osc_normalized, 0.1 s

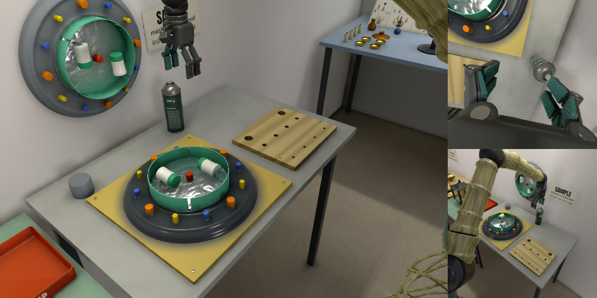R 819 -546 232, 0 0 -100, 78 -62 0, 90. Base. Camera 577 494 691, 9 -80 -59, -100 -9 -3

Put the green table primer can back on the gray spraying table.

[-0.006, 0.005, 0.001, 0.000, 0.000, 0.000, -0.62, 0.000, 0.000, 0.000]
